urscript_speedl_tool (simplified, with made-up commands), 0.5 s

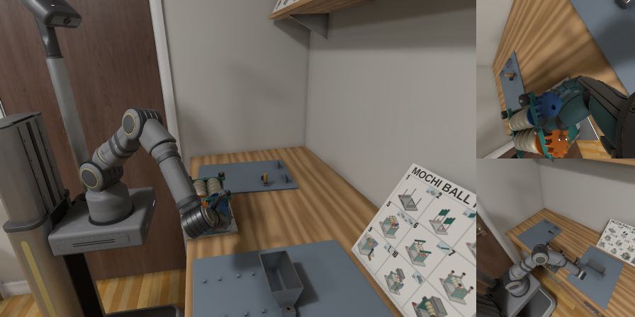R -82 464 761, -17 0 98, 51 85 9, 49, tips 13 8 105, 19 69 105, 6 71 105. Base. Camera 1391, -2 37 93, 100 5 0

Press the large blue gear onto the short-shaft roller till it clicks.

speedl(in_tool([0.000, 0.002, 0.020, 0.00, 0.00, 0.00]), a=5)
rq_move(147)
set_thumb([0.000, 0.000, 0.000])
set_index([0.000, 0.000, 0.000])
set_middle([0.000, 0.000, 0.000])
set_base([0.000, 0.000, 0.000])
